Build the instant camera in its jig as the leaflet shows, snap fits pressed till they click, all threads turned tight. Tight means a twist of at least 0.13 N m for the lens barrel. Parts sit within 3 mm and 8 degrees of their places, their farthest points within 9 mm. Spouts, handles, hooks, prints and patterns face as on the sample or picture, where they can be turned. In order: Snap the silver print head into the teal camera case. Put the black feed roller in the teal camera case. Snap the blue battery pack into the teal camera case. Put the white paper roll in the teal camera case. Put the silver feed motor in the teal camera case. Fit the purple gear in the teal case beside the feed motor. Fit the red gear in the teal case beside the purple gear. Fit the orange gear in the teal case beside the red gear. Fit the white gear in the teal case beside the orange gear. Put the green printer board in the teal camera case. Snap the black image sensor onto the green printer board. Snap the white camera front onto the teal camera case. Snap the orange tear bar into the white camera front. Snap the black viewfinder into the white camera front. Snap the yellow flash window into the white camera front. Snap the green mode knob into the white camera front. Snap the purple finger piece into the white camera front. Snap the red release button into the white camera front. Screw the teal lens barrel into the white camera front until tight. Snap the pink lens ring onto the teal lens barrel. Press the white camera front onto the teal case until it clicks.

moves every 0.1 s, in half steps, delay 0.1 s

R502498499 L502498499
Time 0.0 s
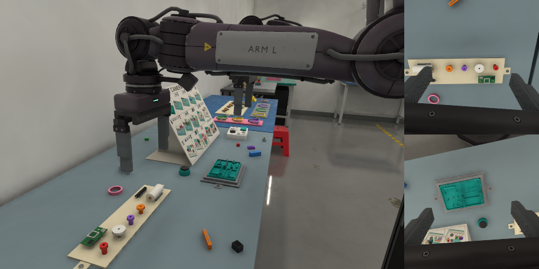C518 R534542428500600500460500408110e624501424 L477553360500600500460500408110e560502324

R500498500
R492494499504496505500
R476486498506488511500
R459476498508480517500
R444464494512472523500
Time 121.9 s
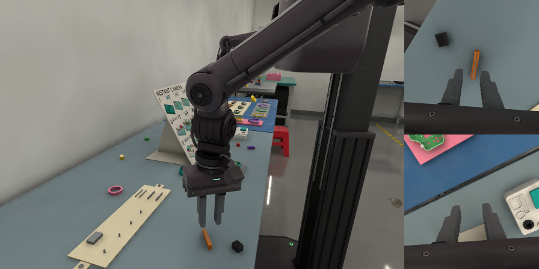C518 R532562586500600500576500435030e602471581 L509590360500600500404500471024e557475325

R459450501500526500500e461492509 Le504506499
R471464502500518500500e472492503
R484474500500512500500e476490504 Le500506500
R482474501500512500500e476482502 Le498504501
R482474501502512499500e475480500
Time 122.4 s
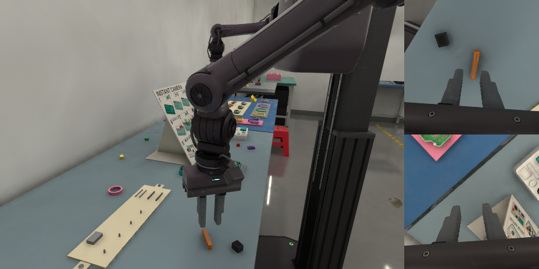C518 R521548587500600500558500419030e592466583 L509590360500600500404500471024e557475324

R482476501502512499500e476478502 Le496500499
R480474501500512500500e477478500
R482476501500512500500e479482499
R482474501501512502500e477480498
R484474500500512500500e477478498
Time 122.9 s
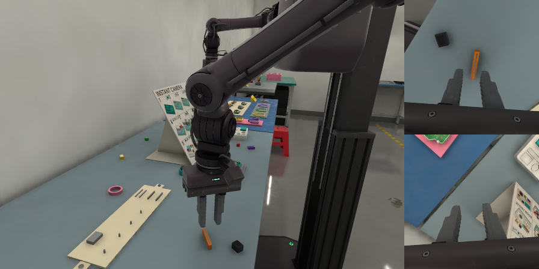C518 R515542588500600500549500413030e587461583 L509590360500600500404500471024e557475324

R484474500500512500500e477480498
R480474501500514500500e477482498
R474466503501516502500e470478496
R471460502501518502500e469466492
R469458500500518500500e465450487
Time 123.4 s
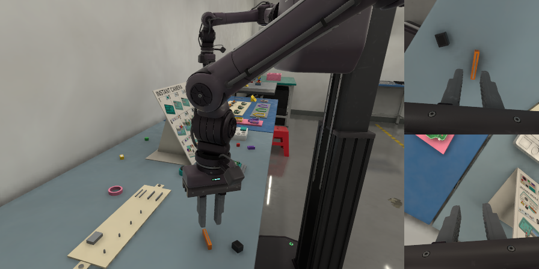C518 R509535588500600501537500407030e581454583 L509590360500600500404500471024e558475324

R465452499500516500500e456430477
R457444501500516500500e449418466
R454448500501512502500e448426462
R461466500e455446464
R476488502498502501500e467470476
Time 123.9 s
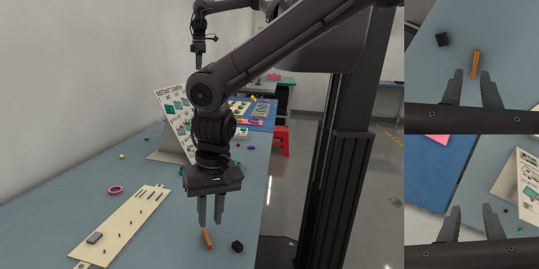C518 R498522589500600501522501402030e569436576 L509590360500600500404500471024e557475324

R490504503
R499510502
hold
R504500499
hold
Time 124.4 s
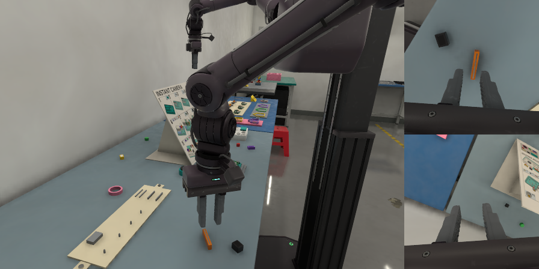C518 R494522589500600500521500402030e565433573 L509590360500600500404500471024e558475324

hold
hold
hold
R504500501
hold
hold
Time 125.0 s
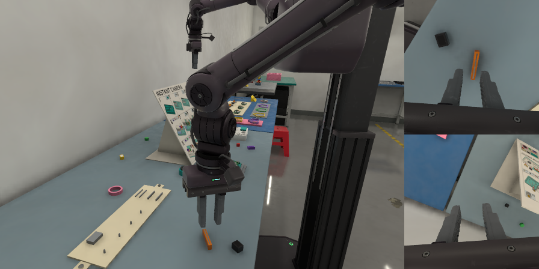C518 R494522589500600500521500402030e565433573 L509590360500600500404500471024e558475324

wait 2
R505498503
R509498510501500502500
R511496518
R517496524501500504500
R520500530501500504500
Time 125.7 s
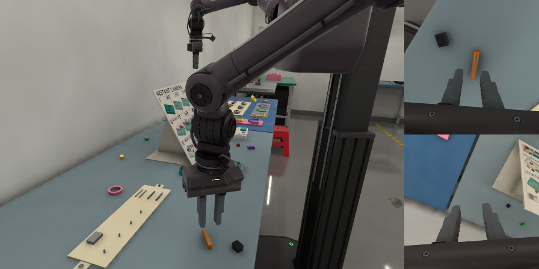C518 R495522592499600500521500402030e568434574 L509590360500600500404500471024e558475324

R524502535499498504500
R529502540499498504500
R534508541499498504500
R536512540499496504500
R538518540499496504500
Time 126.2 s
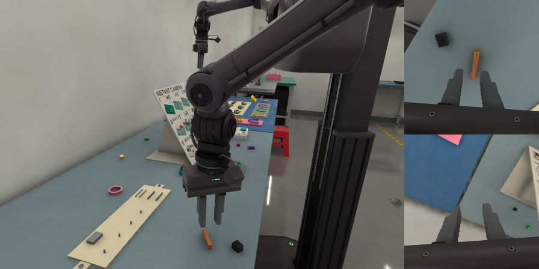C518 R502523602495600499522500403030e574437577 L509590360500600500404500471024e558475324

R537524538497494505500e531532514
R537532531495492505500e529538515
R538540525495490505500e525540514
R534544518495486503500e522542513
R527550509495484503500e514546513
